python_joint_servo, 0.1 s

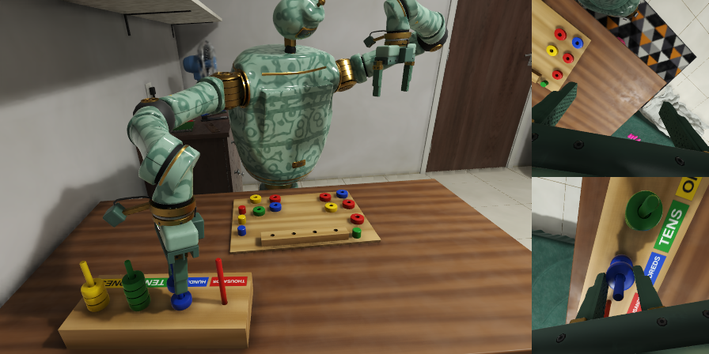R joints 98 58 -87 58 -132 106 57, 566 -547 109, 1 -12 -99, -100 0 -1, 34. L joints 131 43 -84 118 -105 128 -147, 381 167 326, 0 0 -100, 0 100 0, 110. Torso joints 217. Camera 996 -588 477, -81 42 -42, 48 87 -5
right.servo_j([1.717, 1.013, -1.519, 1.012, -2.308, 1.848, 0.990])
right.gripper.move(0.034)
left.servo_j([2.291, 0.757, -1.467, 2.054, -1.835, 2.233, -2.561])
left.gripper.move(0.110)
torso.move(0.217)

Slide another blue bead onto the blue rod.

right.servo_j([1.696, 1.014, -1.563, 1.012, -2.245, 1.763, 1.037])
right.gripper.move(0.025)
left.servo_j([2.295, 0.757, -1.465, 2.054, -1.834, 2.236, -2.562])
torso.move(0.216)
